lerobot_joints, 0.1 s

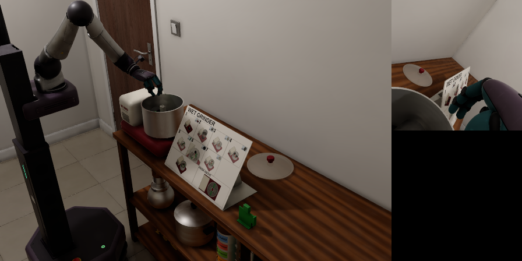R joints 66 44 53 125 59 -75 -41, 436 -290 297, 13 -39 -91, 26 -87 41, 26, tips 15 26 124, 24 68 126, 7 68 126, -10 41 66, -21 39 59. Torso joints 835. Base. Camera -471 -1731 1054, 54 68 -50, 77 -63 -3
{"j1.pos": 65.7, "j2.pos": 44.1, "j3.pos": 53.1, "j4.pos": 124.7, "j5.pos": 59.1, "j6.pos": -75.4, "j7.pos": -40.8, "grip.pos": 27, "thumb_x.pos": 14.7, "thumb_y.pos": 26.4, "thumb_z.pos": 124.1, "index_x.pos": 24.1, "index_y.pos": 67.6, "index_z.pos": 125.6, "middle_x.pos": 6.7, "middle_y.pos": 67.9, "middle_z.pos": 125.6, "ring_x.pos": -9.8, "ring_y.pos": 40.7, "ring_z.pos": 65.6, "little_x.pos": -21.1, "little_y.pos": 39.5, "little_z.pos": 59.2, "t1.pos": 835.0, "forward.pos": 0.0, "left.pos": 0.0, "turn_left.pos": 0.0}

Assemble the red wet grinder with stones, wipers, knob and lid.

{"j1.pos": 71.3, "j2.pos": 43.4, "j3.pos": 50.6, "j4.pos": 131.6, "j5.pos": 35.0, "j6.pos": -74.0, "j7.pos": -30.6, "grip.pos": 27, "thumb_x.pos": 14.7, "thumb_y.pos": 26.5, "thumb_z.pos": 124.1, "index_x.pos": 24.1, "index_y.pos": 67.7, "index_z.pos": 125.6, "middle_x.pos": 6.7, "middle_y.pos": 68.7, "middle_z.pos": 125.7, "ring_x.pos": -9.8, "ring_y.pos": 40.5, "ring_z.pos": 65.0, "little_x.pos": -20.8, "little_y.pos": 39.5, "little_z.pos": 59.4, "t1.pos": 836.6, "forward.pos": 0.0, "left.pos": 0.0, "turn_left.pos": 0.0}
